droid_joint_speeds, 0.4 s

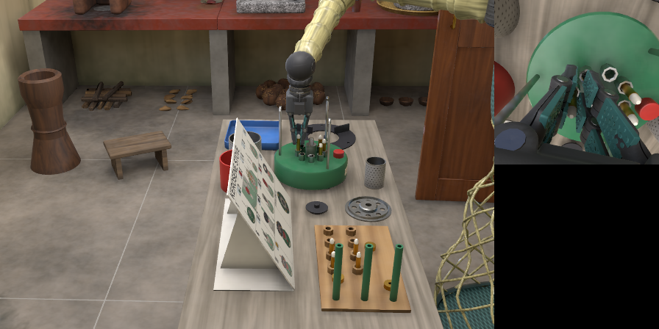R joints 94 54 68 109 86 72 -19, 692 -268 123, 0 0 -100, -97 26 0, 11. Torso joints 734. Camera 1159 1412 943, -16 -87 -47, -98 19 -2

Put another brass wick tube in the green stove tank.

[-0.02, -0.01, -0.01, -0.02, -0.02, -0.03, 0.00, 1.00, 0.000]
